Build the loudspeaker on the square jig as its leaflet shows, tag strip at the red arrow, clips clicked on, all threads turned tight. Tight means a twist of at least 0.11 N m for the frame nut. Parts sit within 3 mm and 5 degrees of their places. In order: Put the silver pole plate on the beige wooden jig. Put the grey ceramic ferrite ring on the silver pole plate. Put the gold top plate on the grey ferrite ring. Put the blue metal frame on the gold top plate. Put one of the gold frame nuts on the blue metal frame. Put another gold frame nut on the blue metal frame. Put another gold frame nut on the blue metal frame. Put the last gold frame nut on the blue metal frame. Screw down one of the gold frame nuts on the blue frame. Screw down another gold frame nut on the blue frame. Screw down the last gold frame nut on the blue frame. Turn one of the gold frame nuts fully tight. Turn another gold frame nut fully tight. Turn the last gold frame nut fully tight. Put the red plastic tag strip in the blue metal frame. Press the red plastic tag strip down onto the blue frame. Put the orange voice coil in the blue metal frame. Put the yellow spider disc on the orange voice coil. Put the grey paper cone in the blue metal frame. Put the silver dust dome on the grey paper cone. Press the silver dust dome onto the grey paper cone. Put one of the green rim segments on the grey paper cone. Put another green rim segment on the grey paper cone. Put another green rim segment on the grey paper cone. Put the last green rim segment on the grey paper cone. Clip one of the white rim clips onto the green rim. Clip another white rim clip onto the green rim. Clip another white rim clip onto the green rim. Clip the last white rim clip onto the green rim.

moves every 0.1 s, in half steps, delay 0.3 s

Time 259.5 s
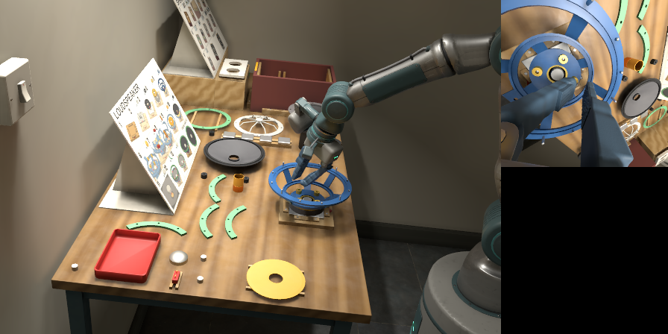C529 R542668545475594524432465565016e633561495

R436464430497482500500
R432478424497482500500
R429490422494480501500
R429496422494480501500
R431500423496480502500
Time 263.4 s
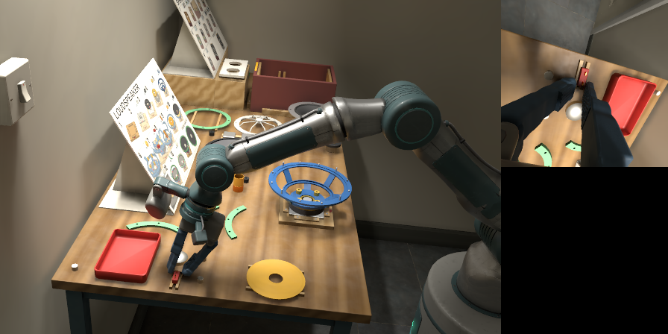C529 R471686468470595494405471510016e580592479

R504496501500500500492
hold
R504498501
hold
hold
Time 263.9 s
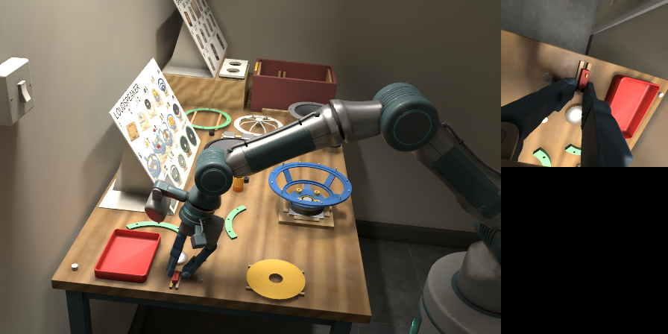C529 R471687468470595494405471510011e580593478

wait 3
R503494500
R503482500
R502468501
R503462502
R502464501
R502476501
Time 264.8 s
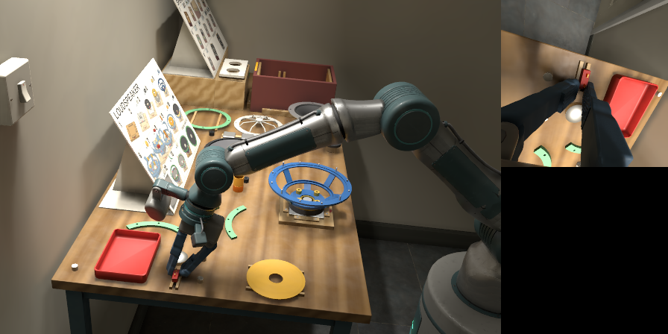C529 R471685467470595494405471510011e580592478

hold
hold
hold
R514468508500492500500
R528438517502482501500
R542416528502472501500
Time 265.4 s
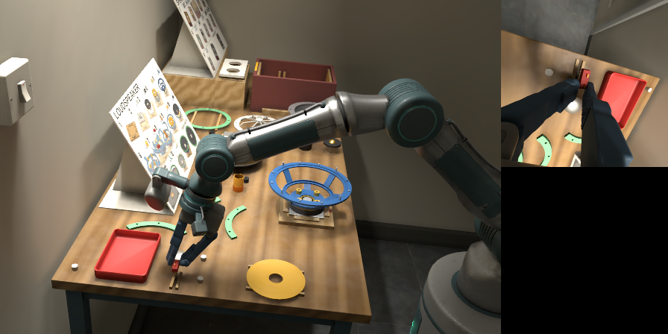C529 R471680468470595494405471510011e582590479

R551416535503464500500
R564428545504454501500
R578446553504446501500
R586468559504440501500
R589486562504436501500
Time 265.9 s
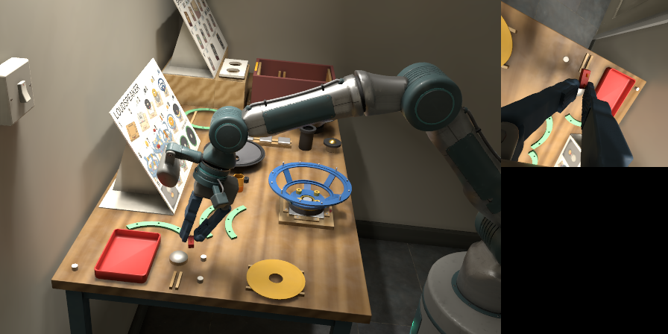C529 R479665473471595490405470490011e590582482

R590496563504436501500
R592498564503436502500
R593498563505434504500
R593498563504434505500
R593498563502436504500
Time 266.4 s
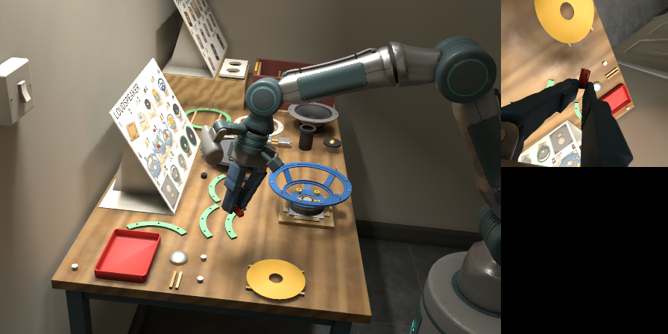C529 R501658488477595480426470440011e607570490

R591498566502436504500
R589498564502434504500
R592500564502434504500
R593502563500436503500
R592504564500436503500
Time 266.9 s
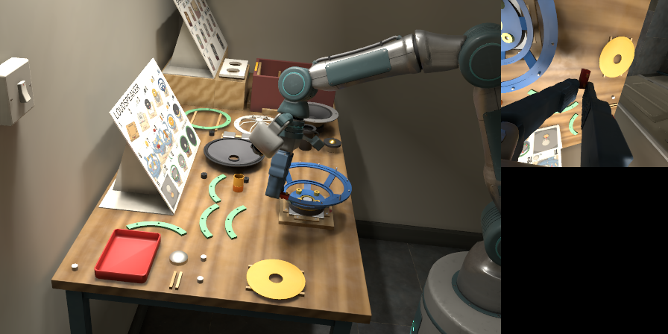C529 R525658505486595472475469408011e620565496

R589512564499436504500
R587522560498438503500
R576530552499446502500
R559532541500458500500
R534522524500476500500
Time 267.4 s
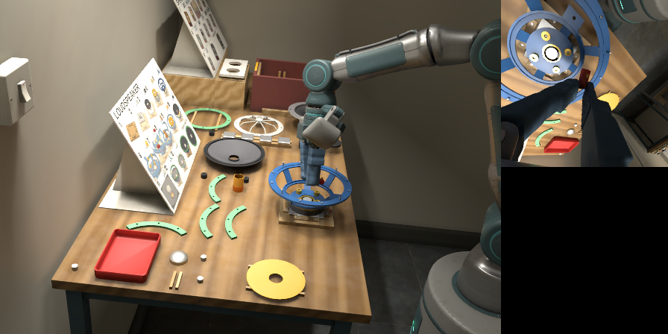C529 R549659522499595468534470411011e627563501

hold
hold
hold
hold
R501498498
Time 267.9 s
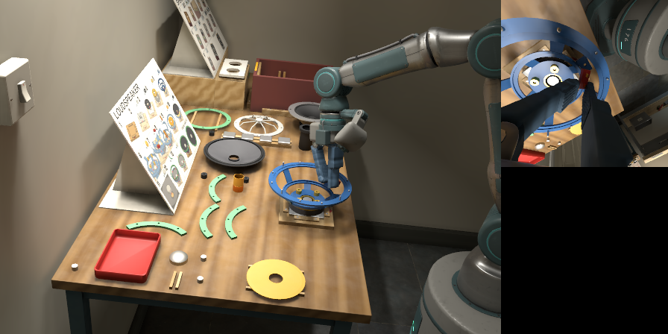C529 R562665531507594468561470426011e628563504

R500498497
hold
hold
hold
R504504501
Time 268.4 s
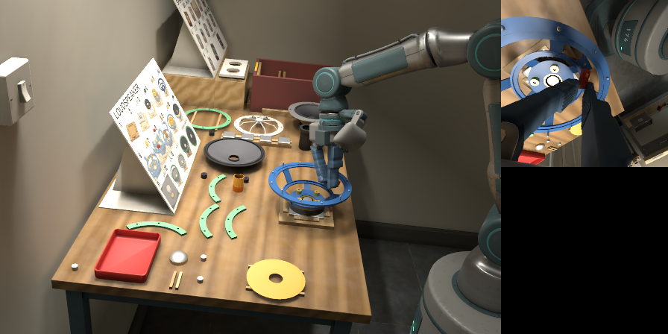C529 R562665531508594468560470426011e628563504

R507510501
R507516501
R507516501
R508516499
R510512497
R510508497
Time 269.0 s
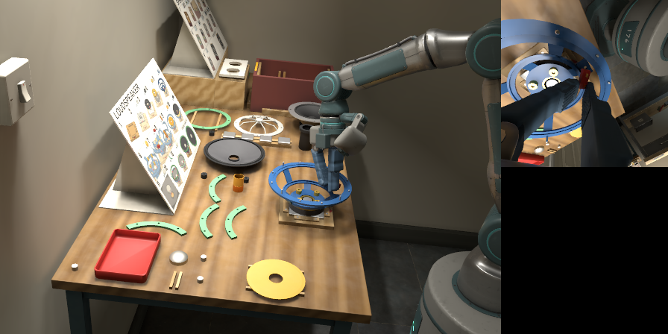C529 R563668532508594468560470426011e627564504

R511506499
R511504499
R511502499
hold
hold
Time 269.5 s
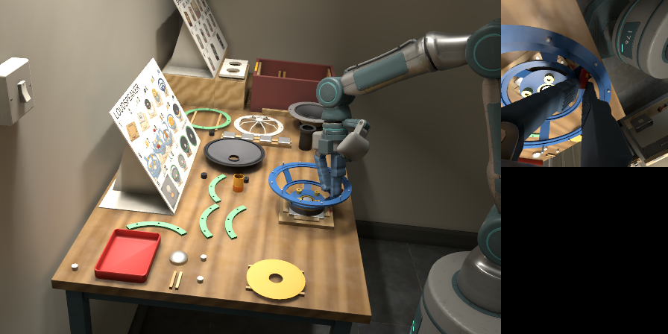C529 R565672531508594468560470426011e628564505

hold
hold
R500498497502502501500
R500500497
R501504498
R501506498
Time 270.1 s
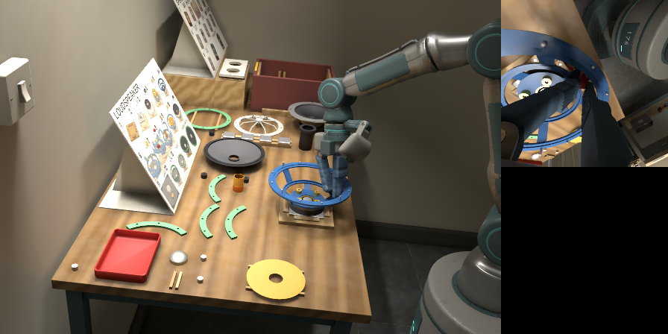C529 R566672531508595468560470426011e628563505

R501506498
hold
R501498498
hold
hold
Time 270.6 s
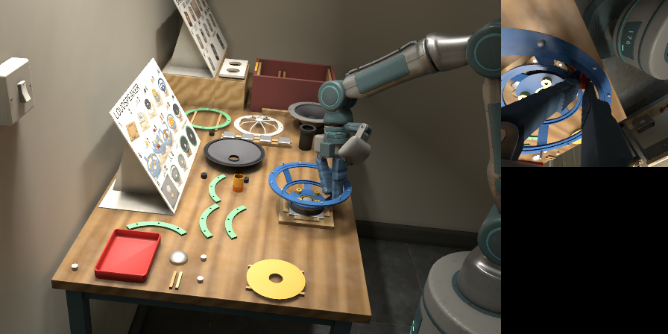C529 R566673531507595469560471425011e628563505

hold
hold
hold
R503498500500500500505
R503498500500500500503
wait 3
R500492500
R500484503
R499478504
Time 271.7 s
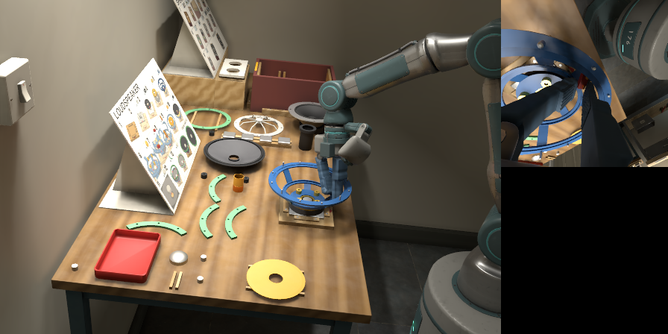C529 R566673531507595469560471425014e628563505

R495474504
R489468501
R484464501
R487472500
R496486499
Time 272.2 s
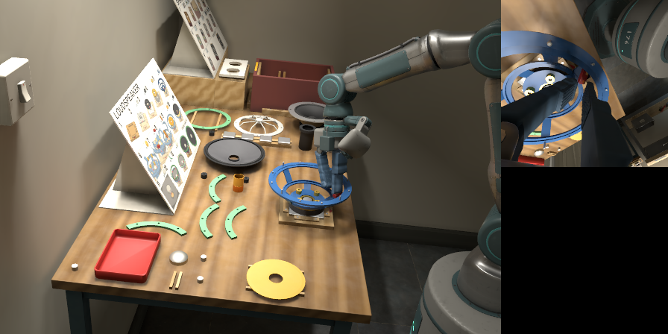C529 R565669532507595469560471425014e629563504

hold
hold
R500496500500502500486
R492486501504516501500
R485476503510532503500
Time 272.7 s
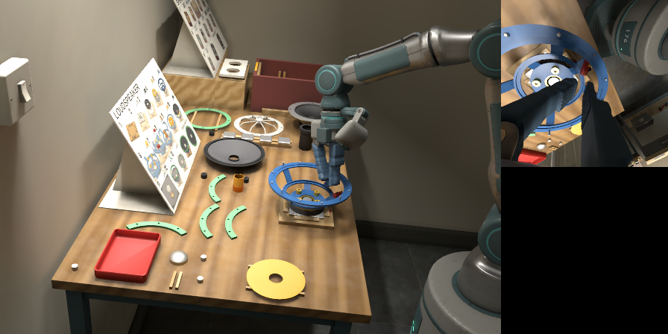C529 R563664532507595469560471425014e629563504

R488484503518554504500
R492500507523574503500
R497506508527582501500
R497506508527584498500
R499506507526584495500
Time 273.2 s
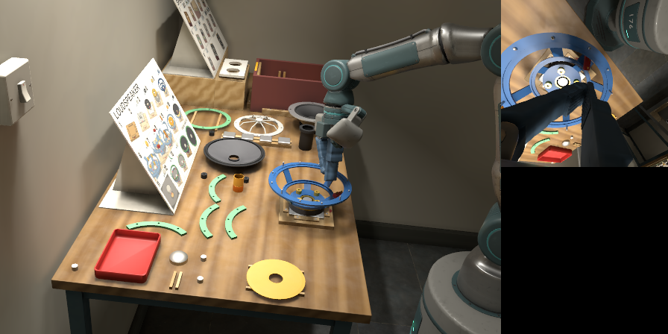C529 R560662533497597477534479408000e633561501

R502506507526584490500
R502504507524584486500
R502504507522584482500
R504504505519584479500
R506504502516584477500
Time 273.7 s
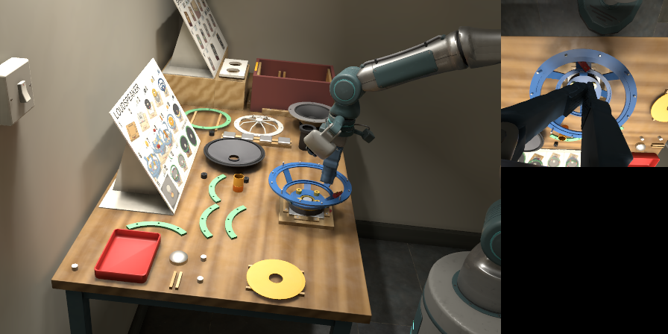C529 R559664536496600505457503410000e639559494

R507504501511582476500
R507504501507582475500
R508506499502580474500
R510512497501572476500
R512526497499546484500
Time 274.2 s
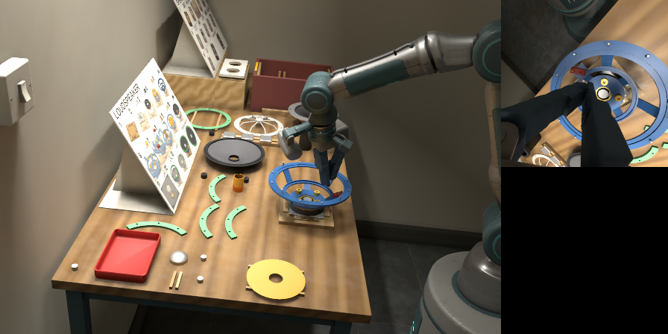C529 R560665537525596511410527467000e626563497

R516536495
R521526496500502500500
R520510498500500500500
R517500498
R517498498
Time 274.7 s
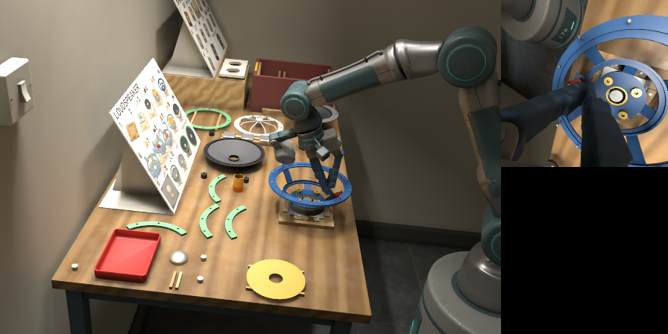C529 R563672536541591496409541507000e614569504

R514498498
R510498500
R506498499
hold
hold
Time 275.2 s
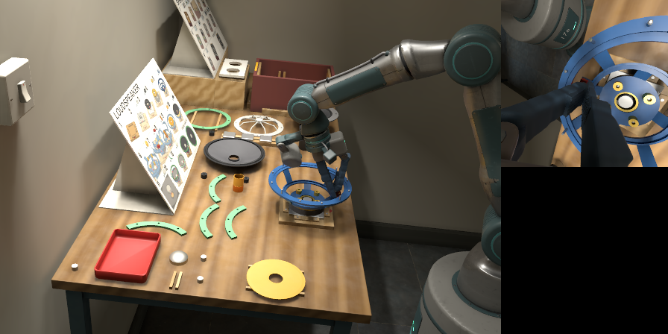C529 R567673536541591496409541507000e616568503

hold
R497496500
R490492500500500500536
R487482500
R490472500
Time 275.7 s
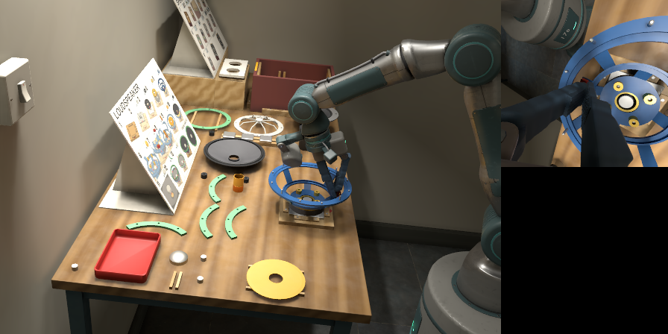C529 R567673536541591496409541507000e616567503

R494470501
R497476500
hold
R501496498
hold
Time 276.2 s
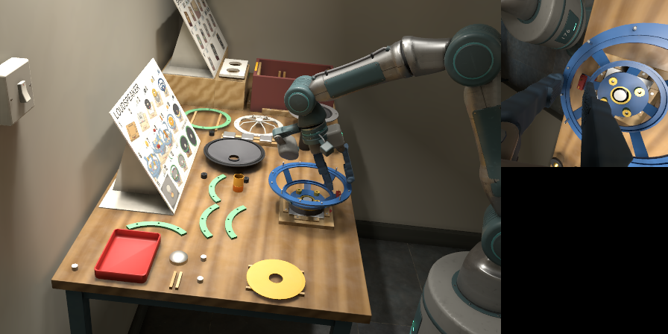C529 R564667536541591496409541507036e616567503

hold
R511504499500500497464
R520510498501502493500
R520514498
R515512497
R511510499
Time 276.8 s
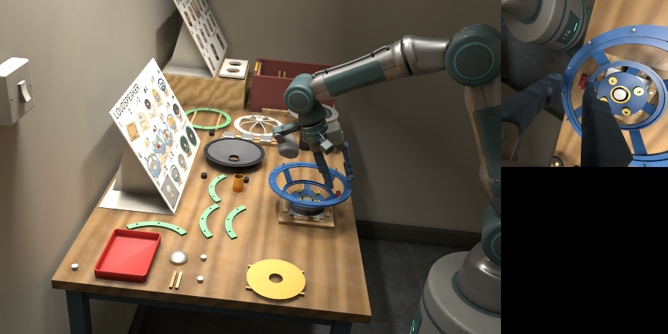C529 R565667536541591496409541507036e616567503

R508510499
R503510500
R503510500
R503514500
R503510500
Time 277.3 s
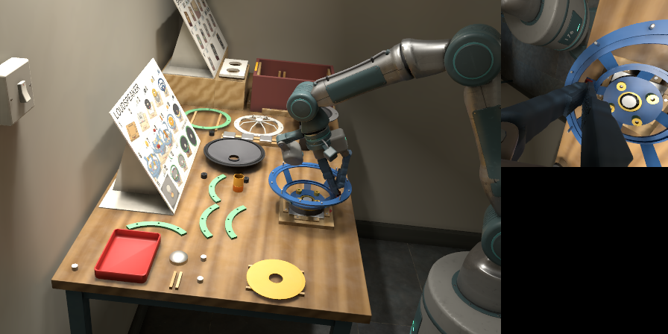C529 R568671536543590496410544508000e616568503

hold
hold
R504508498
hold
R504506498
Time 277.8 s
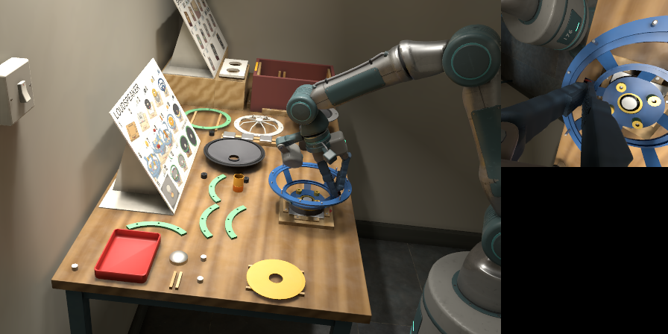C529 R568672536544590496410544508000e615568504

R504496498
R503484500500500500536
R496472499
R487466500
R479466501
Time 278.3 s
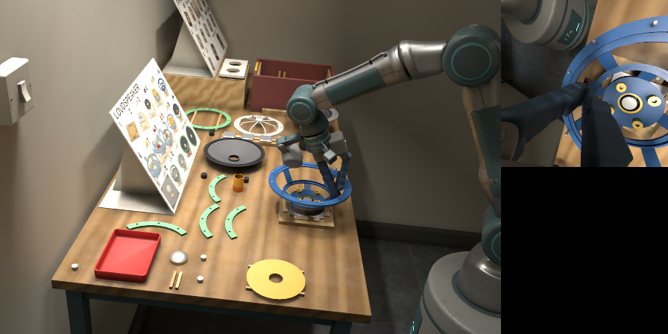C529 R568672536544590496410544508000e615568503

R473468502
R482480501
hold
R503496500
hold
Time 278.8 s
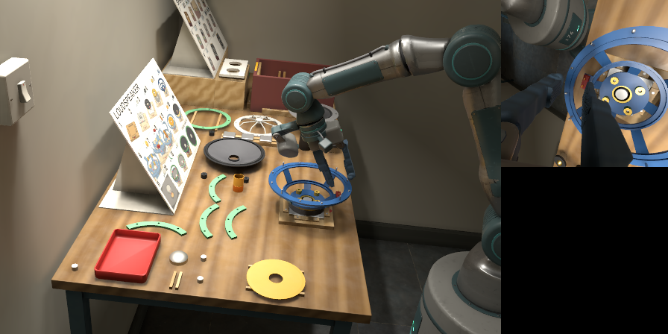C529 R564664536544590496410544508036e615568503

hold
hold
R478480508499500504514
R450462519500500510500
R421464530501500516500
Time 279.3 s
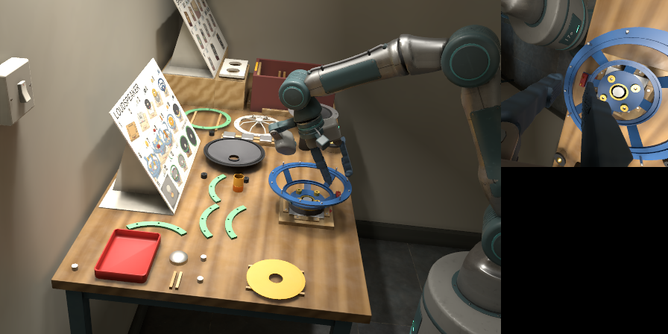C529 R563664536544590496410544508036e615568503

R406476536502500520500
R396488538503500522500
R394496539502500524500
R392500538502502524500
R394502539502502524500
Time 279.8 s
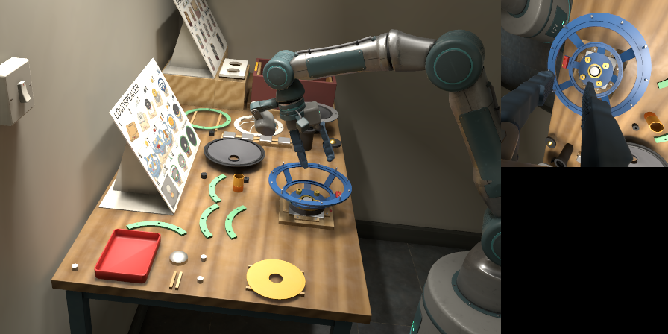C529 R544657543532595497406533509050e609572506

R394508539503500522500
R396518538503500522500
R405540535503500522500
R419560528502502520500
R441570520502502514500
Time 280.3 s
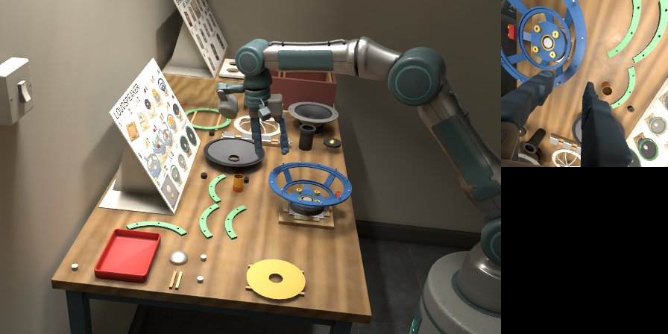C529 R515658554513599498401513509050e594584514

R462566513501500511500
R482540506
hold
hold
hold
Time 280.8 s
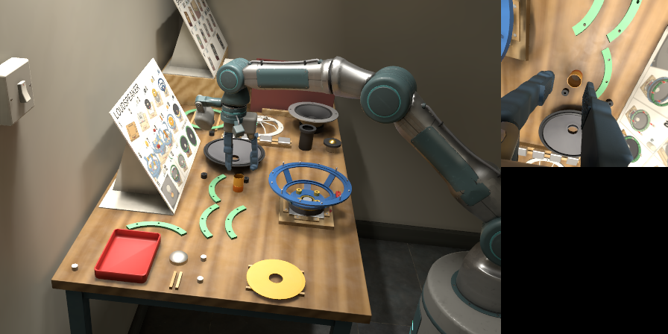C529 R498673560501600499401501510050e584597519

R508514496502500501490
R514528495502502501488
R512532497
R508528499
R506522499
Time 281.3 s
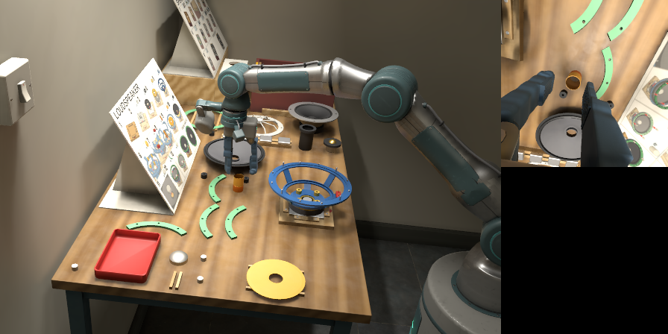C529 R499676560500600500401500510050e584597519

R506514499
R506506499
R504500498
hold
R501498498500500500485
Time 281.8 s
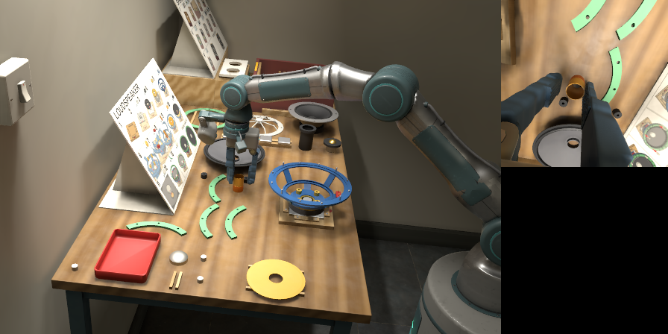C529 R501683560500600500401500511038e584596519

hold
hold
hold
hold
hold
hold
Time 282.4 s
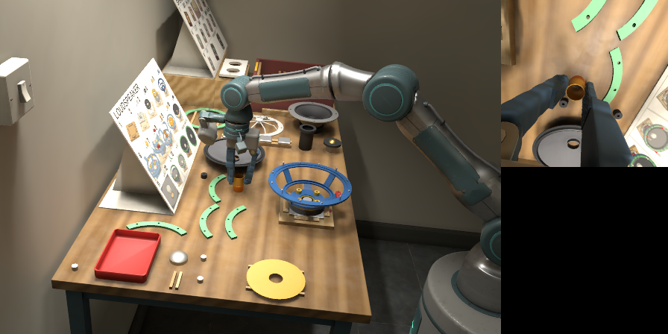C529 R501683560500600500401500511028e584596519

hold
R503494500
R503480500
R501464498
R501456498
R501460498
R503476500
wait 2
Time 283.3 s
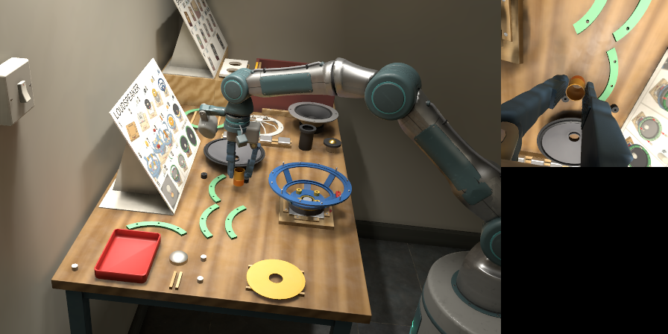C529 R501677560499600500401499511028e585595519

hold
R515472494
R530446488
R544424483500498500500
R549420483
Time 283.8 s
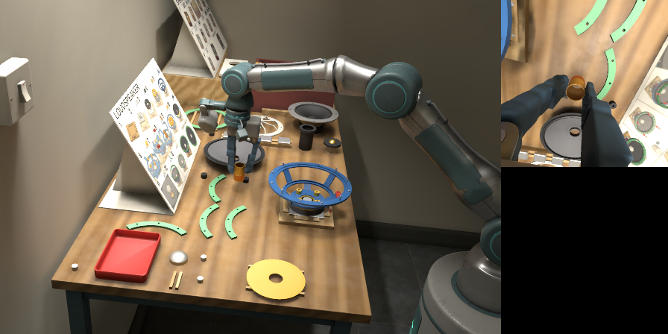C529 R501674560500600500401500511028e586594519

R556422480
R565432475
R576452471
R586476468500498500500
R586504468
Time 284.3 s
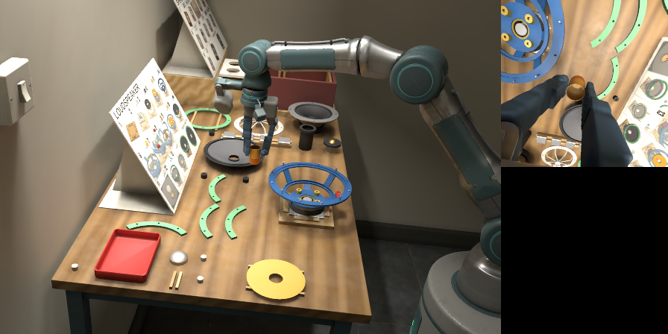C529 R512657556499600500401499510028e597582514

R583528468500498497500
R576550471
R568560474
R556556480
R542546485
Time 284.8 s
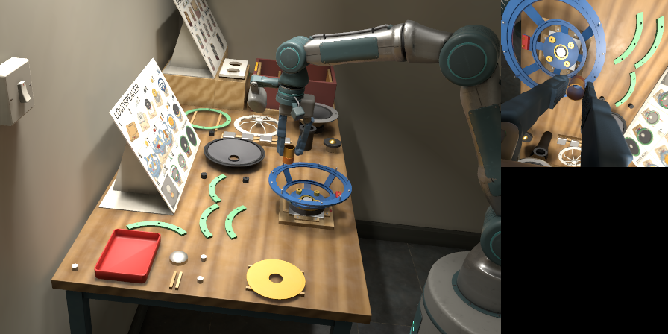C529 R533654547499600500400499509028e616568505

R525526491500498500500
hold
hold
hold
R499504482500502500500
